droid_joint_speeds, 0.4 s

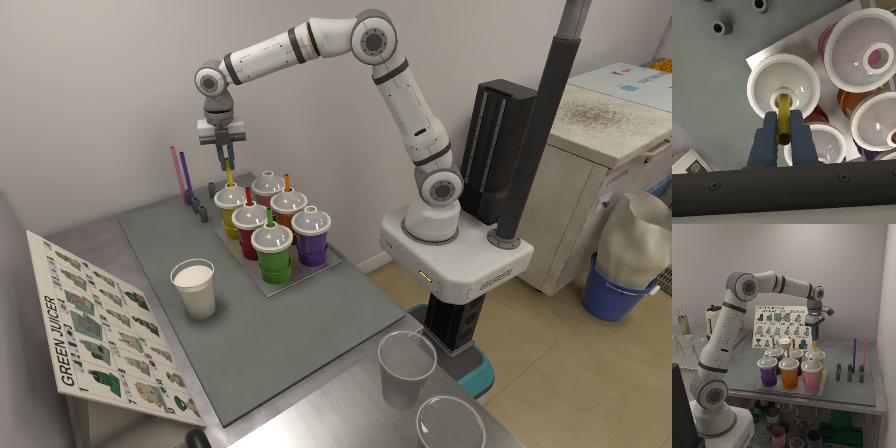R joints 33 24 87 0 70 -105, 525 -305 237, 0 0 -100, -95 31 0, 11. Torso joints 482. Base. Camera 803 656 757, -43 -68 -59, -84 54 1

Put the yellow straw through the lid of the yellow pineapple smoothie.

[0.00, 0.05, 0.11, 0.00, -0.16, 0.00, 0.92, 0.000, 0.000, 0.000, 0.000]
